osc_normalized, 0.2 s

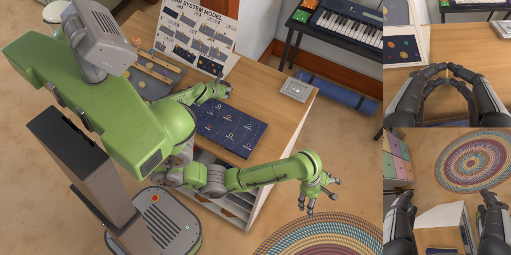R 378 -574 1076, 26 -33 -91, -96 6 -29, 126, tips 18 -74 147, 18 74 147, -18 74 147, -18 -74 147. L 640 43 890, 77 4 -63, 5 -100 0, 0, tips 19 6 146, 18 -7 146, -18 -16 147, -18 12 147. Base. Camera -215 -575 2260, 36 37 -85, 67 -74 -3

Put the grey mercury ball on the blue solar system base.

[0.000, 0.000, 0.000, 0.000, 0.000, 0.000, -1.00, 0.000, 0.000, 0.000, 0.000, 0.000, 0.000, 0.000, 0.000, 0.000, 0.000, 0.000, 0.000, -0.001, 0.000, 0.087, 0.000, 0.000, 0.000, 1.00, 0.000, 0.000, 0.000, 0.000, 0.000, 0.000, 0.000, 0.000, 0.000, 0.000, 0.000, 0.000, 0.000, 0.000, 0.000]
